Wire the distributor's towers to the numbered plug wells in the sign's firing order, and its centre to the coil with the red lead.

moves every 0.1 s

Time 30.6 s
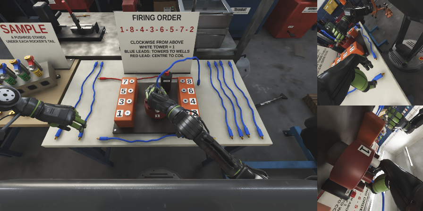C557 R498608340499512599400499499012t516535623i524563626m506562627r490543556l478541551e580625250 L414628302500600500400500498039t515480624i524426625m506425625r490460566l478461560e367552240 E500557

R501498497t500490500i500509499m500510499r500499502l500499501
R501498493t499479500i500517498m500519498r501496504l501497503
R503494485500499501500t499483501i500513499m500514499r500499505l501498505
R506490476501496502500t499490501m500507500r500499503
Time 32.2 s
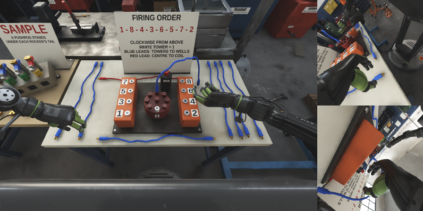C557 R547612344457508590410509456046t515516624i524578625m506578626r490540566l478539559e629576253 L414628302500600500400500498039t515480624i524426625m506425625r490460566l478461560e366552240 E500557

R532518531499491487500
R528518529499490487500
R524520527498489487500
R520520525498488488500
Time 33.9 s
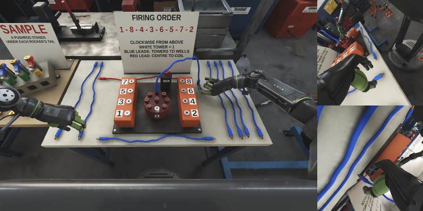C557 R557633369436529572436532430040t515519625i524575626m507574626r490540566l478539559e612581283 L414628302500600500400500498039t515480624i524426625m506425625r490460566l478461560e366552240 E500557

R489505508t500504500i499494500m500494500
R492503506499501500500t500504500i500494500m500494500
R495502503t500504500i500495500m500494500
R498500501t500505500i500494500m500494500
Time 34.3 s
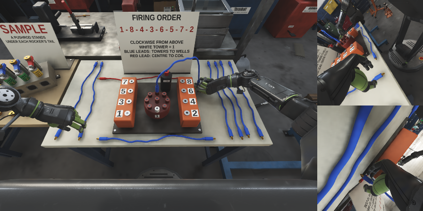C557 R553635372437530572436531430029t515524625i524568626m506567626r490540566l478539559e609582286 L414628302500600500400500498039t515480624i524426625m506425625r490460566l478461560e366552240 E500557

Rt500505500i500494500m500494500
Rt500505500i500494500m500494500
Rt500505500i500494500m500494500
Rt500505500i500494500m500494500
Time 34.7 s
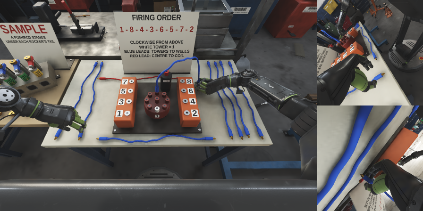C557 R553635372437530572436531430016t515530625i524562626m506560626r490540566l478539559e608582287 L414628302500600500400500498039t515480624i524426625m506425625r490460566l478461560e366552240 E500557

Rt500505500i500494500m500494500
Rt500501500i500493500m500494500
Rt500505499i499497499m500498499
Rt501512497i499496498m499496497r500500498l501500499
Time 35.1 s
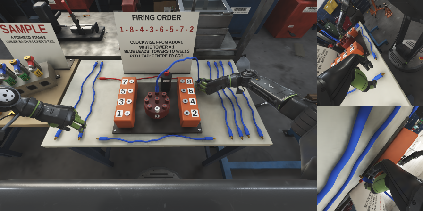C557 R553635372437530572436531430012t515529625i524557627m507555627r490540566l478539559e608582287 L414628302500600500400500498039t515480624i524426625m506425625r490460566l478461560e366552240 E500557

Rt502518494i499495497m499495496r500500497l501500497
Ri499494497
Rt502517495i498491497m500492497r500500497
Rt501513496i498492497m500493497l500500498
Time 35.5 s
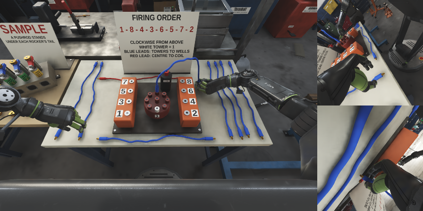C557 R553635372437530572436531430009t515533624i524558626m506557626r490540563l479539557e608582287 L414628302500600500400500498039t515480624i524426625m506425625r490460566l478461560e366552240 E500557

Rt500505499i499497499m500497499r500500499l500500499
Rt500499500i500501500m499501500r500500501l500500501
R501499499t500497500i501503500m499503500r500500502
Rt500496500i500505500m500505500
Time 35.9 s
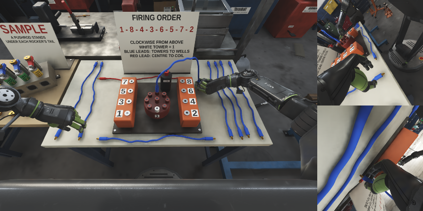C557 R553635372437530572436531430013t515530625i524560626m506558626r490540563l479539557e608582287 L414628302500600500400500498039t515480624i524426625m506425625r490460566l478461560e366552240 E500557

Rt500495500i500508500m500509500r500500502l500500501
Rt500497500i500505500m500507500r500500502l500500502
Rt500500499
Rt500502500
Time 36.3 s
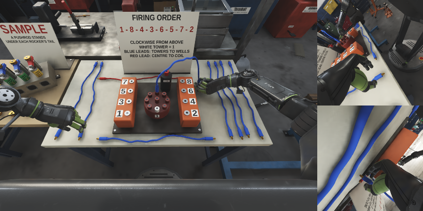C557 R553635372437530572436531430024t515527624i524566626m506566626r490540565l479539558e608582287 L414628302500600500400500498039t515480624i524426625m506425625r490460566l478461560e366552240 E500557

Rr500500501l500500501
R501499498
Rm500499500
hold
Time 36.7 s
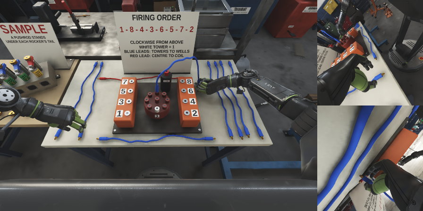C557 R553635372437530572436531430022t515528625i524566626m506566626r490540566l478539559e609582286 L414628302500600500400500498039t515480624i524426625m506425625r490460566l478461560e366552240 E500557

hold
Rt500506500i499494500m501494500
hold
Rt500506500i500494500m500494500
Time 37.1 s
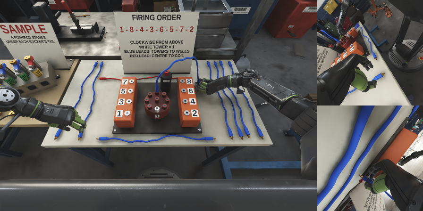C557 R553635372437530572436531430014t515532625i524562626m507561626r490540566l478539559e609582286 L414628302500600500400500498039t515480624i524426625m506425625r490460566l478461560e366552240 E500557

Rt500506500i500494500m500494500
Rt500501499m500498499
Rt501507498i499497499m500497498
Rt501513496i499495498m499495497r500500497l501500498
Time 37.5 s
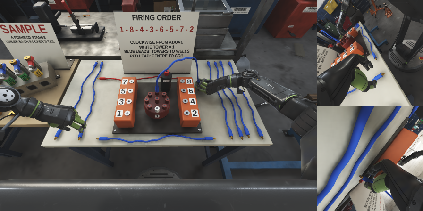C557 R553635372437530572436531430012t515532625i524558626m507559626r490540566l478539559e609582286 L414628302500600500400500498039t515480624i524426625m506425625r490460566l478461560e366552240 E500557

Rt502518494i499494497m499493497
Rl501501497
Ri499492497m500492497r500500497l501500497
hold
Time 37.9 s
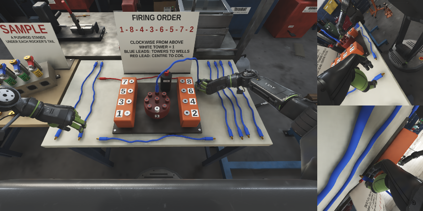C557 R553635372437530572435531430009t515534624i524559626m506559626r490540563l479540557e609582286 L414628302500600500400500498039t515480624i524426625m506425625r490460566l478461560e366552240 E500557

Rr500500497l500500498
hold
Rt501510497i499495498m499495498l500500499
Rt500502500i500499500m500499500r500500501l500500501
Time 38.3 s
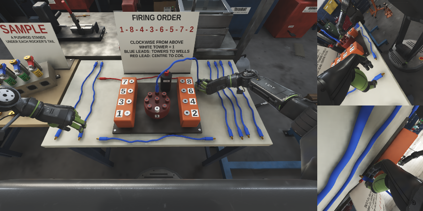C557 R553635372437530572436531430010t515534624i524559626m507559626r491540560l479540554e609582286 L414628302500600500400500498039t515480624i524426625m506425625r490460566l478461560e366552240 E500557

Rt500498500i500502500m500502500
Rt500497500i500504500m500504500
Rt500494499i500507499m500507499r500500501
Rr500500502l500500502
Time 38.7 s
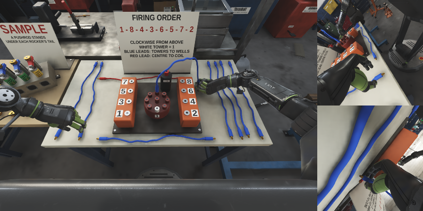C557 R553635372437530572436531430017t515530625i524563625m507563626r491540561l479540555e609582286 L414628302500600500400500498039t515480624i524426625m506425625r490460566l478461560e366552240 E500557

Rt500497500i499503500m500503500l500499503
Rr500500502
Rt500501500r500500502l500500502
R500499500
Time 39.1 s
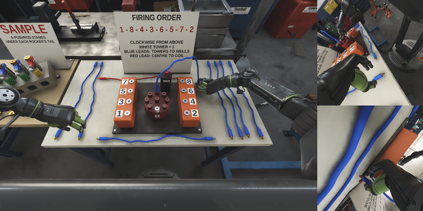C557 R553635372437530572436531430023t515527624i524566625m507566626r491540564l479539558e609582286 L414628302500600500400500498039t515480624i524426625m506425625r490460566l478461560e366552240 E500557

R499499500r499500502l500500501
hold
hold
hold
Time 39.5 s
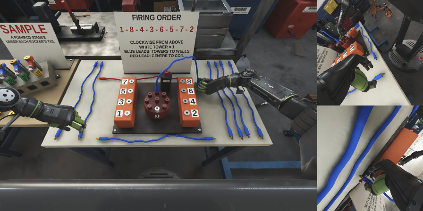C557 R553635372437530572436531430022t515528624i524566625m507566626r490540566l478539559e608582287 L414628302500600500400500498039t515480624i524426625m506425625r490460566l478461560e366552240 E500557

Rt500504500i500495500m500494499
hold
Rt500504500i500495500m500494500
Rt500504500i500495500m500495500
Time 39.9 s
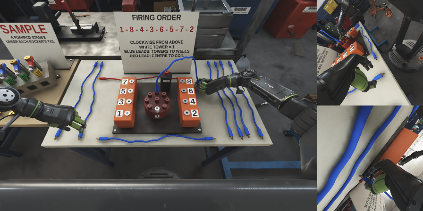C557 R553635372437530572436531430014t515531624i524561625m507560625r490540566l478539559e608582287 L414628302500600500400500498039t515480624i524426625m506425625r490460566l478461560e366552240 E500557

Rt500504500i500495500m500495500
Rt501499500i500494500m500499500
Rt501503499i500498499m499499499
Rt501509497i499497498m499497498r500501499l501500499
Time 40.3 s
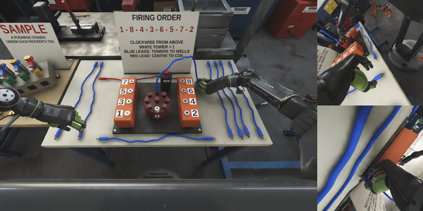C557 R553635372437530572436531430012t515530625i524557626m507558625r490540566l478539559e608582287 L414628302500600500400500498039t515480624i524426625m506425625r490460566l478461560e366552240 E500557

Rt501516495i499496497m499494497r500500497l501500497
Rt501516495i499494498m500493497
Rr500500497
Rr500500497l501501497
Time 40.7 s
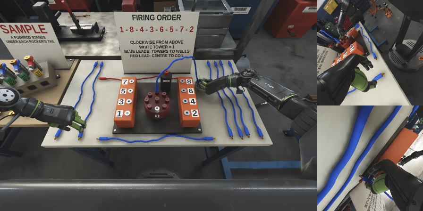C557 R553635372437530572436531430009t515533624i524558625m507558625r490540563l479539557e608582287 L414628302500600500400500498039t515480624i524426625m506425625r490460566l478461560e366552240 E500557

hold
Rr500500497
Rr500501497l500500498
Rt501508498i499496499m499496499r500500499l500500499
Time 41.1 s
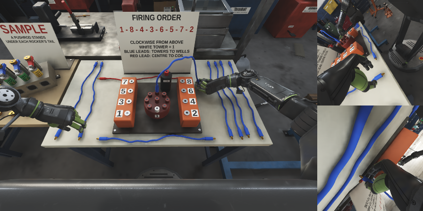C557 R553635372437530572436531430009t515533624i524557625m507558625r490540559l479540554e608582287 L414628302500600500400500498039t515480624i524426625m506425625r490460566l478461560e366552240 E500557

R501498499t500501500i500499500m500499500r500500501l500500501
Rt500498500i500502500m500502500
Rt500496500i500504500m500504500
Rt500493500i500510500m500510500r500500502
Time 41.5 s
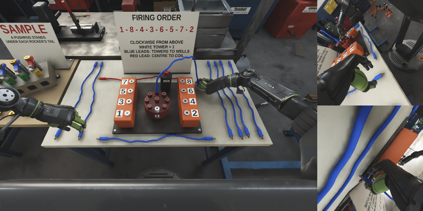C557 R553635372437530572436531430014t515530624i524559625m507560625r490540560l479540555e609582286 L414628302500600500400500498039t515480624i524426625m506425625r490460566l478461560e366552240 E500557

Rt500483500i500519500m500518500l500500502
Rt500486500i500516500r500500502l500500503
Rt500492500i500510500r500500502
Rr500500502
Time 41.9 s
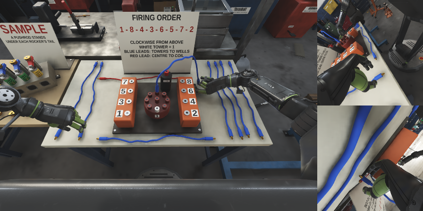C557 R553635372437530572436531430046t515516624i524577626m507577625r490540563l478540557e609582286 L414628302500600500400500498039t515480624i524426625m506425625r490460566l478461560e366552240 E500557

Rr500500502l500500502
Rr500500502
hold
R501499498r500501502l501499501
R502498497
R503497496
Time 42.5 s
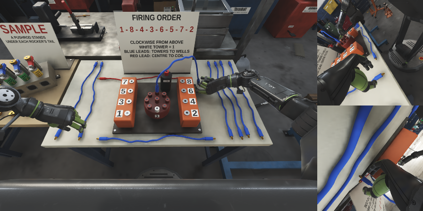C557 R554635371437530572436531430046t515516624i524577626m507577625r490540566l479539560e609582286 L414628302500600500400500498039t515480624i524426625m506425625r490460566l478461560e366552240 E500557

R505495493
R507493491
R508493491
R506494492
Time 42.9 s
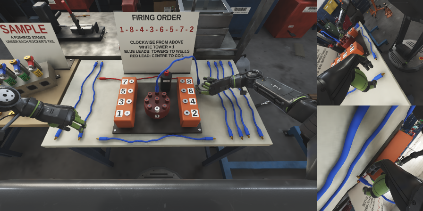C557 R556633369437530572435531430046t515516624i524577626m507577625r490541566l479539560e612581283 L414628302500600500400500498039t515480624i524426625m506425625r490460566l478461560e366552240 E500557

R503496495
hold
hold
hold
hold
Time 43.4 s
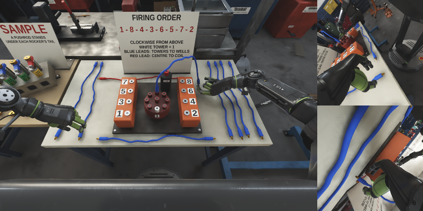C557 R557632368437530572435531430046t515516624i524577626m507577625r490541566l479539560e614580282 L414628302500600500400500498039t515480624i524426625m506425625r490460566l478461560e366552240 E500557

R497502505498500499500t500505500i500494500m500495500
R494505510496501498500
R492505511495502498500t500505500i500494500m500495500
R494503510495503498500t500504500i500494500m500495500
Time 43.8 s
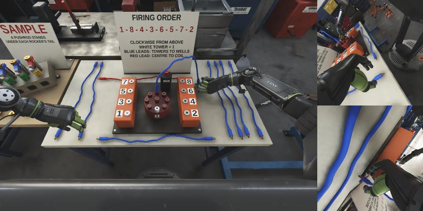C557 R554635372439536571435529430035t515521624i524571626m507572625r490541566l479539560e610581286 L414628302500600500400500498039t515480624i524426625m506425625r490460566l478461560e366552240 E500557

R496501507496503498500t500504500i500494500m500495500
R498501503496502498500t500504500i500494500m500495500
R500500500t500505500i500493500m500495500
Rt500505500i500494500m500495500
